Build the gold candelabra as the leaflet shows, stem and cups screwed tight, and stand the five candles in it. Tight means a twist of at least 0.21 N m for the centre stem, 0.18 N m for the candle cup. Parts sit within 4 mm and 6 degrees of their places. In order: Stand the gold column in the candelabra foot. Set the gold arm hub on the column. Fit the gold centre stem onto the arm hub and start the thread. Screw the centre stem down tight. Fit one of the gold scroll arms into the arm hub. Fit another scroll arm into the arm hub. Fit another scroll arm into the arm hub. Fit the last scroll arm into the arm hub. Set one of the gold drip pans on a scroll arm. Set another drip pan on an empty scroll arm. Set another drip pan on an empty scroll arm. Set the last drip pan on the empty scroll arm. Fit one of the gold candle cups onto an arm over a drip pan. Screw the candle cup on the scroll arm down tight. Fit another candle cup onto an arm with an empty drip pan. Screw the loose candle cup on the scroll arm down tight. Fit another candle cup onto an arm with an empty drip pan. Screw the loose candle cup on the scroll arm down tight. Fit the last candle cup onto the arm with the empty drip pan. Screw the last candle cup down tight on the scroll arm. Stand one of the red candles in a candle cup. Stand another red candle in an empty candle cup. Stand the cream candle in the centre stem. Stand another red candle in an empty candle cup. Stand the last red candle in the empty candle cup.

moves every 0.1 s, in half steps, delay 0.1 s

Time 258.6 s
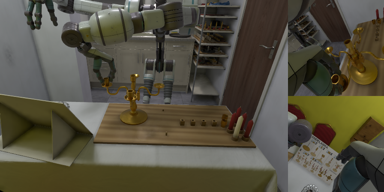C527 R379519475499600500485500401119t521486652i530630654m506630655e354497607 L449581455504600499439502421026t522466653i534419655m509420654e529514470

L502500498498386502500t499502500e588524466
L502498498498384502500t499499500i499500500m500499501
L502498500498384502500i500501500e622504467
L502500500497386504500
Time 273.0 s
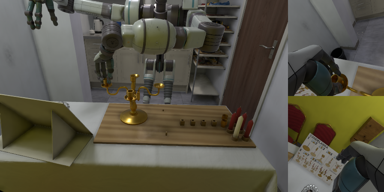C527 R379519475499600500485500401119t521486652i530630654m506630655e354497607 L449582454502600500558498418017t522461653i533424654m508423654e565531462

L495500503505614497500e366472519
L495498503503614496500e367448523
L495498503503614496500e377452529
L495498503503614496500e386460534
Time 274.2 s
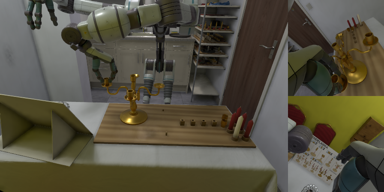C527 R379519475499600500485500401119t521486652i530630654m506630655e354497607 L449582455504600501405504470017t522461653i533424654m509422654e523505473

L498500502498500500500t498483495i500507498m500511496
hold
Lt499484495i499506498m499511496
Lt499492498i499503499m500505498
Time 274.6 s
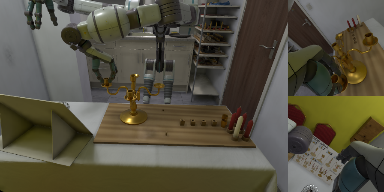C527 R379519475499600500485500401119t521486652i530630654m506630655e354497607 L449582455504600500405504470018t521461653i534424654m509422655e523505473

L500500500500498500500t500499500i499500500m500501500
L500500500500496500500t500501500i500499500m500499500
L500500500500492502500i500499500
L500500500498472502500i500499500m500499500e500504498
L498500498498446500500t500501500i500498500m500499500
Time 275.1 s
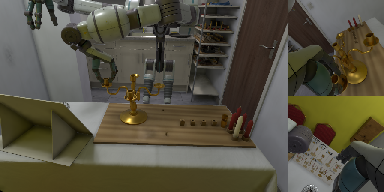C527 R379519475499600500485500401119t521486652i530630654m506630655e354497607 L449582455503600500406503466022t521463653i534422654m509420655e524506472

L498500498498418500500t500503500i500496500m500497500e522554487
L500504498498400502500m500497499
L503504496496388501500
L503498496496386501500
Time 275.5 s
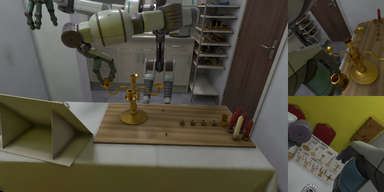C527 R379519475499600500485500401119t521486652i530630654m506630655e354498607 L448582455504600499449501414028t521466653i534418654m509417654e531515469

L502500500498386502500e600520466
L502500500497386504500
L502498498497386504500e628500468
L502500498497386504500t500501500e635490475
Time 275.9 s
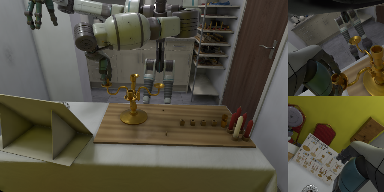C527 R379519475499600500485500401119t521486652i530630654m506630655e354498607 L449582455505600498515498401029t521466653i534418654m509416654e551518462

L502496498497388506500e632474481
L504498501497392506500i500499500
L504498501497400506500e604448497
L502496502497412506500
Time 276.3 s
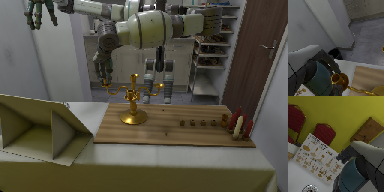C527 R379519475500600500485500401119t521486652i530630654m506630655e354498607 L449582454506600500579495440030t521467653i534417654m509416654e573510460

L500496502497420506500e553414508
L501502504497430506500
L502498500495440503500e512400516
L502496500495448503500e491394521
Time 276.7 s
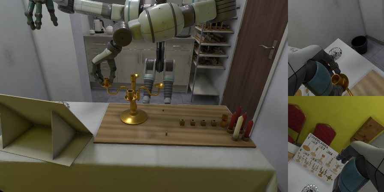C527 R379519475499600500485500401119t521486652i530630654m506630655e354497607 L449582454504600501600496494030t521467653i534417654m509416654e579493462

L502498502498450502500
L502498502498452502500e470404528
L503504505498452500500e475444519
L502502502496450499500e491488505
